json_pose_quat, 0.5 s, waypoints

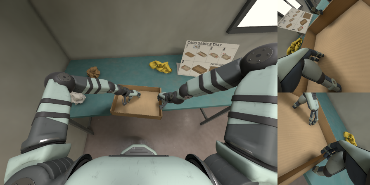R 451 -160 875, -7 -3 -100, 94 33 -7, 38, tips 12 12 104, 18 66 105, 3 61 102, -11 65 102. L 516 37 811, 2 -2 -100, -46 89 -2, 81, tips 13 12 103, 17 -87 105, 3 -94 103, -10 -90 103. Base. Head 0 55. Camera 120 0 1466, 58 0 -82, 0 -100 0
{"right": {"position": [0.451, -0.160, 0.875], "rotation": [0.018, -0.577, -0.816, 0.033], "gripper": 0.038, "thumb": [0.012, 0.012, 0.104], "index": [0.018, 0.066, 0.105], "middle": [0.003, 0.061, 0.102], "ring": [-0.011, 0.065, 0.102]}, "left": {"position": [0.516, 0.037, 0.811], "rotation": [0.007, -0.239, 0.971, -0.010], "gripper": 0.081, "thumb": [0.013, 0.012, 0.103], "index": [0.017, -0.087, 0.105], "middle": [0.003, -0.094, 0.103], "ring": [-0.010, -0.090, 0.103]}, "base": [0.000, 0.000, 0.000], "head": [0.000, 0.959]}

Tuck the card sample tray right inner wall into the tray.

{"right": {"position": [0.448, -0.163, 0.914], "rotation": [0.033, -0.575, -0.816, 0.046], "gripper": 0.044, "thumb": [0.012, 0.013, 0.104], "index": [0.017, 0.066, 0.105], "middle": [0.003, 0.072, 0.108], "ring": [-0.010, 0.067, 0.102]}, "left": {"position": [0.514, 0.042, 0.796], "rotation": [0.001, -0.238, 0.971, -0.001], "gripper": 0.075, "thumb": [0.013, -0.001, 0.106], "index": [0.017, -0.083, 0.106], "middle": [0.003, -0.086, 0.106]}}
